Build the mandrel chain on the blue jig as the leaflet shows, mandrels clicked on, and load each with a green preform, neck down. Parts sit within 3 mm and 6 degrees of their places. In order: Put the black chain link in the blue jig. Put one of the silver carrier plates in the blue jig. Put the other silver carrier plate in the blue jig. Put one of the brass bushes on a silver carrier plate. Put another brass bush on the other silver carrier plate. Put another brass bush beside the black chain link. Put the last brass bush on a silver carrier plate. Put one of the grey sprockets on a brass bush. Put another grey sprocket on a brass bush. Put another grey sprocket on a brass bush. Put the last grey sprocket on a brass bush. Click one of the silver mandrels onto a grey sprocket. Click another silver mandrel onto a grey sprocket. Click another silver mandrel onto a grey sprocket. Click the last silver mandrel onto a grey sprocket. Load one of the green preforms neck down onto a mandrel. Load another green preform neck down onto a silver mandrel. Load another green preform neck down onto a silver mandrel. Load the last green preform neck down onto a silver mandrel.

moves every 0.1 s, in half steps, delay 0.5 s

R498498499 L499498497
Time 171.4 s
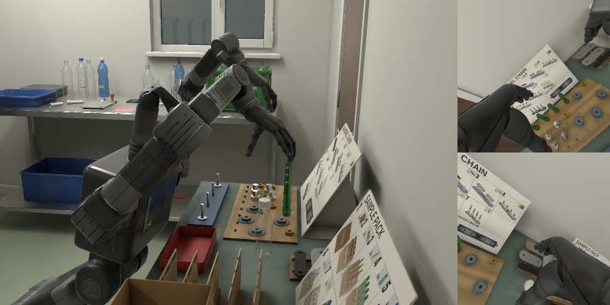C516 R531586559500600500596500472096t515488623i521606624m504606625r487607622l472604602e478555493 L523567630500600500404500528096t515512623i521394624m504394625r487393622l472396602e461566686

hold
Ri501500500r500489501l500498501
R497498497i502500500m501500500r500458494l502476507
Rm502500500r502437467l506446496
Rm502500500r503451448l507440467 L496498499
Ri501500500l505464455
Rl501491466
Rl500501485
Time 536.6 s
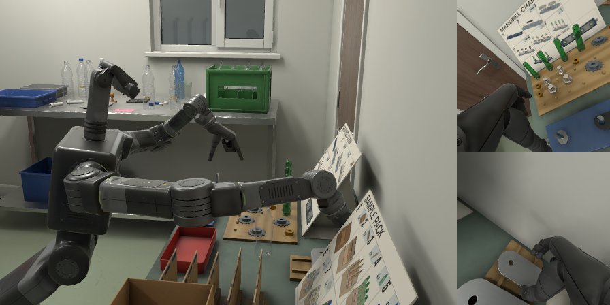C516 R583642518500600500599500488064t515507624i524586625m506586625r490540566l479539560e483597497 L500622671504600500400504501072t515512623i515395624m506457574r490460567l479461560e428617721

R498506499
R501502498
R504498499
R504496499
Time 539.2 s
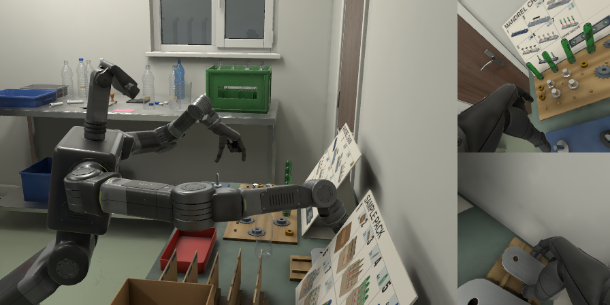C516 R584647518500600500599500488055t515511624i524581625m506581625r490540566l479539560e483599497 L507622669504600500401504487053t515501626i515410625m506457574r490460567l479461560e437617716

Ri499492499m500493498r500500497 L535498488500482500500t500491500e527474481
R497496501t501518497i499489498m500490498r500500497l501501497 L521496494501488498500t500502500i500503500r500500499e516478490
R497494501r500500497 Lt500497499i500508499m500500499r500500498l500500499
R497476501r500500497l500500498 L497498501i500500499m501500500r500500499
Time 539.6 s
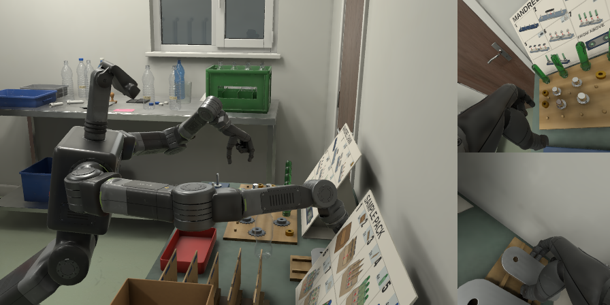C516 R584647518500600500599500488053t515512624i524579625m506579625r490540566l479539559e483599497 L516622666504600502405505470038t515493625i515423626m506457574r490460567l479461560e447616709

R494454505m500492498r500500497l500500498 Lt500495500i500498500m500500501
R483430514 Lm500500501r500500501
R466418527i499491499r500501497l500501498
R449416545
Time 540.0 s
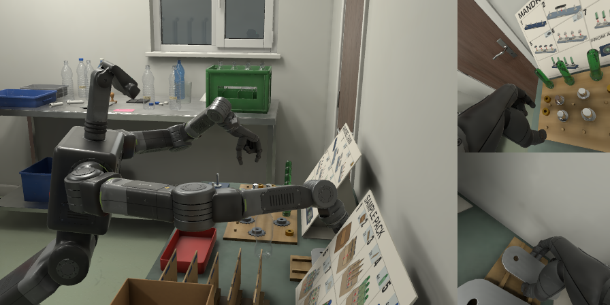C516 R584647518500600500599500488051t515513624i523579625m506579625r490540561l479540555e483599497 L521622664504600502408505461031t515487625i515426625m506457574r490460566l479461560e451612707

R435428562e481456481
R427440574r499501499l500501499
R428444578
R431446581
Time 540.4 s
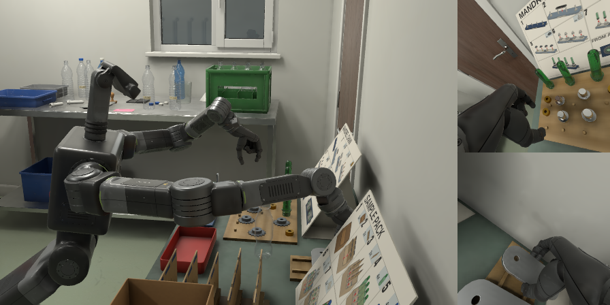C516 R581635520501600500599499488051t515513624i524578625m507578625r490540558l479540553e482594496 L521622664505600502408505461027t515483625i515424625m506457575r490460566l479461559e451612707

R436444585r500502499
R436440587
R436438585
R431442581
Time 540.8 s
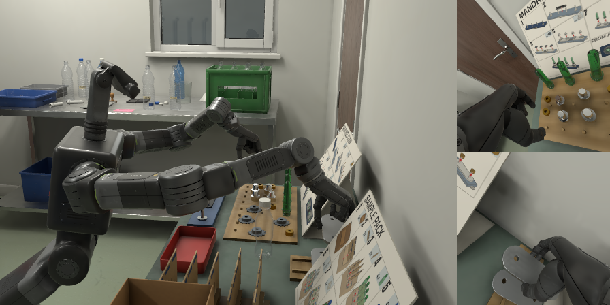C516 R569624532501600500599499488051t515513624i523579625m507578625r490541557l478541552e478587492 L521622664505600502408505461027t515482625i515424625m506457575r490460566l479461559e451612707

R423450574
R412458569
R408466562e493466517
R401486555e494474513
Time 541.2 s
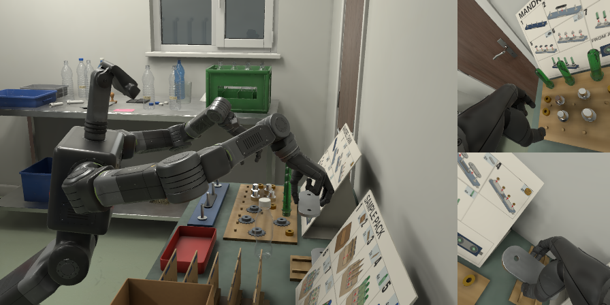C516 R554611552501600500599499487051t515513624i523579625m507579625r490543556l478542551e477578495 L521622665505600502408505461027t515482625i515424625m506457575r490460566l479461559e451612707

R401508551e498484512
R414544542e502496507
R432572531e509512505
R455586517
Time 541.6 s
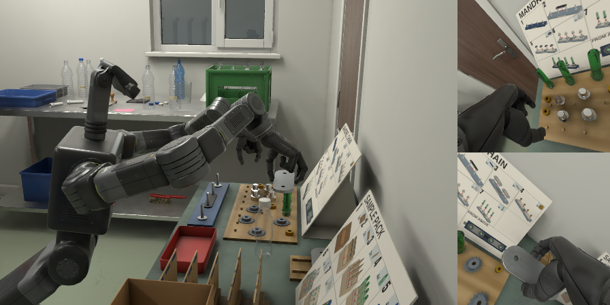C516 R537603566501600500599499488051t515513624i523579625m507579625r490543556l478542551e477572499 L521622665505600502408505461027t515482625i515424625m506457575r490460566l479461559e451612707

R477580507
R491550501
hold
hold
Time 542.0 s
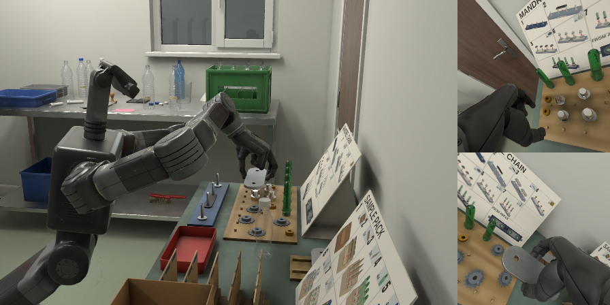C516 R520610575501600500599499488051t515513624i523579625m507579625r490543556l478542551e477570501 L521622665505600502408505461027t515482625i515424625m506457575r490460566l479461559e451612707

hold
hold
hold
hold
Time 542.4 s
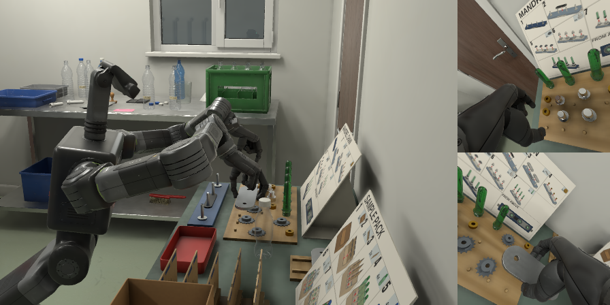C516 R517622576501600500599499488051t515513624i523579625m507579625r490543556l478542551e479575501 L521622665505600502408505461027t515482625i515424625m506457575r490460566l479461559e451612707

R501498498
hold
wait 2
B498504500
B492515500
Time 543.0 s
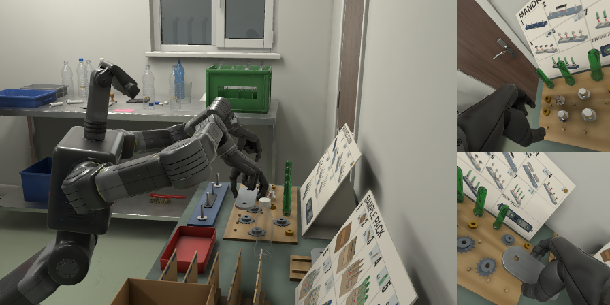C516 R517622576500600500599500488051t515513624i523579625m507579625r490543556l478542551e479575500 L521622665505600502408505461027t515482625i515424625m506457575r490460566l479461559e451612707

B485528500
B481537500
L491498510498500499500 B481537500
B486528500
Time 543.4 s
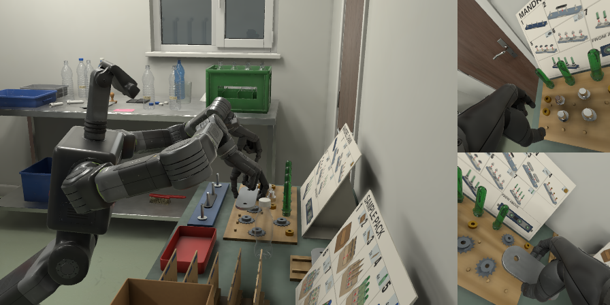C516 R517622576500600500599500488051t515513624i523579625m507579625r490543556l478542551e478575501 L521622665505600502408505461027t515482625i515424625m506457575r490460566l479461559e450612707

B494512500
L509498484
hold
hold
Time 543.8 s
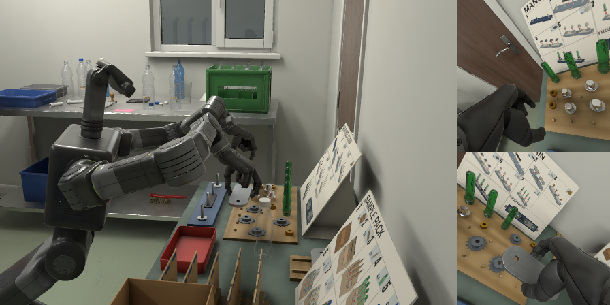C516 R509622588501600500599499488051t515513624i523579625m507579625r490543556l478542551e470574514 L513622676505600502408505461027t515482625i515424625m506457575r490460566l479461559e441612720

hold
hold
hold
hold
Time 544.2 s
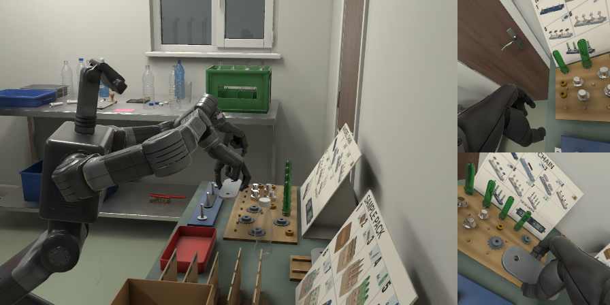C516 R506622592500600500599500487051t515513624i523579625m507579625r490543556l478542551e467575516 L510622680504600502408505461027t515482625i515424625m506457575r490460566l479461559e440612722

hold
hold
hold
R481504513
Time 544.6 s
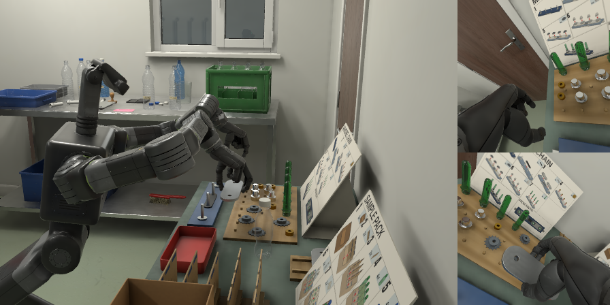C516 R506622592501600500599499488051t515513624i523579625m507579625r490543556l478542551e468575516 L510622681504600502408505461027t515482625i515424625m506457575r490460566l479461559e439612723

R462512528
R445518542i500491499m499491498l500500499
R437522550
R431526554
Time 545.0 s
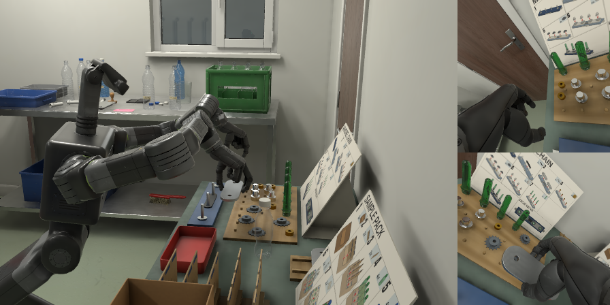C516 R506622592500600500599500488051t515513624i523579625m507579625r490543556l478542551e468575516 L510622680504600502408505461027t515482625i515424625m506457575r490460566l479461559e440612723

R432528552
R443528543
R457526531
R476516516
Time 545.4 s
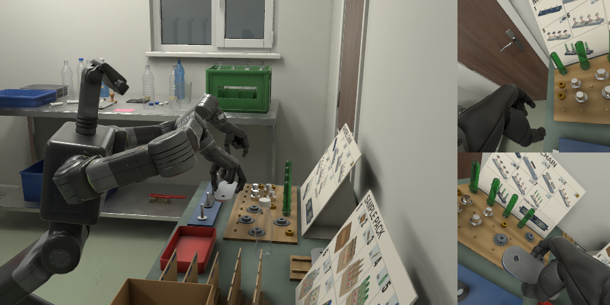C516 R498625598501600500599499488051t515513624i524579625m506578625r490543556l478542551e470574523 L510622680504600502408505461027t515482625i515424625m506457575r490460566l479461559e440612723

R491504503
hold
hold
hold
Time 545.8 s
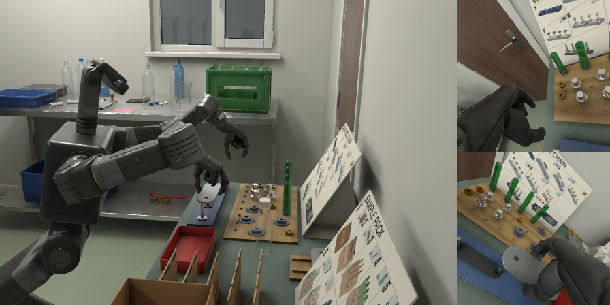C516 R487631608501600500599499488051t515513624i524579625m506578625r490543556l478542551e473574533 L510622681504600502408505461027t515482625i515424625m506457575r490460566l479461559e440612723

hold
R501498498496498501500
R503500497493496502500
R503502499
R501506498
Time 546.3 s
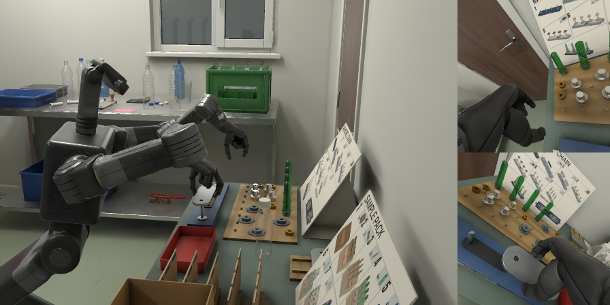C516 R484633610501600500599499488051t515513624i524579625m506578625r490543556l478542551e474574536 L510622680504600502408505461027t515482625i515424625m506457575r490460566l479461559e440612723

R499508497
R497510497
R497508497
R498508499
R498508499
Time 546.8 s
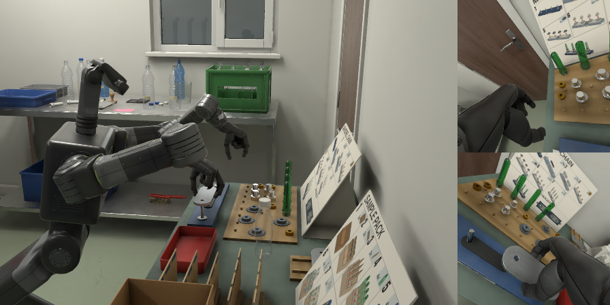C516 R485634610499600497599500489051t515513624i524579625m506578625r490543556l478542551e475574537 L510622680504600502408505461027t515482625i515424625m506457575r490460566l479461559e440612723

R499508497
R499508497
R499508497
R499510497
